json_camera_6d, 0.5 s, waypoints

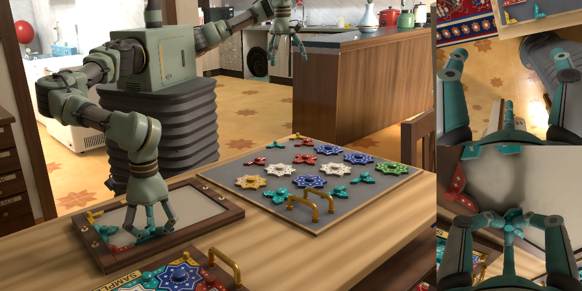R -148 197 878, 6 94 35, 73 -28 62, 15, tips 0 -16 131, 14 6 131, -13 7 131. L 239 -322 1446, 5 94 34, -53 32 -79, 142, tips 0 82 147, 71 -41 147, -71 -41 147. Base. Camera 507, -6 -94 -34
{"right": {"position": [-0.148, 0.197, 0.878], "rotation": [-0.680, -0.219, 0.700, 0.731, -0.276, 0.624], "gripper": 0.015, "thumb": [0.000, -0.016, 0.131], "index": [0.014, 0.006, 0.131], "middle": [-0.013, 0.007, 0.131]}, "left": {"position": [0.239, -0.322, 1.446], "rotation": [0.848, 0.139, -0.511, -0.527, 0.320, -0.787], "gripper": 0.142, "thumb": [0.000, 0.082, 0.147], "index": [0.071, -0.041, 0.147], "middle": [-0.071, -0.041, 0.147]}, "base": [0.000, 0.000, 0.000]}

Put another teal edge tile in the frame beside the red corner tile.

{"right": {"position": [-0.145, 0.203, 0.877], "rotation": [-0.680, -0.219, 0.700, 0.731, -0.276, 0.624], "gripper": 0.023, "thumb": [0.000, -0.021, 0.132], "index": [0.017, 0.008, 0.132], "middle": [-0.016, 0.008, 0.132]}, "left": {"position": [0.239, -0.322, 1.446], "rotation": [0.848, 0.139, -0.511, -0.527, 0.319, -0.787], "gripper": 0.142, "thumb": [0.000, 0.082, 0.147], "index": [0.071, -0.041, 0.147], "middle": [-0.071, -0.041, 0.147]}, "base": [0.000, 0.000, 0.000]}
